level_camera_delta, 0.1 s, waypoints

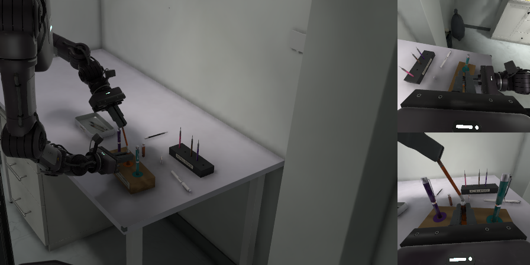R -185 923 1478, 71 21 67, 69 0 -72, 10. L -208 810 1501, 57 60 -57, -70 0 -71, 5. Base. Camera 998, 3 48 87, 100 -6 0

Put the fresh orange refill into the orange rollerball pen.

R500500500500501500491 L498503502500499500495 B500500500
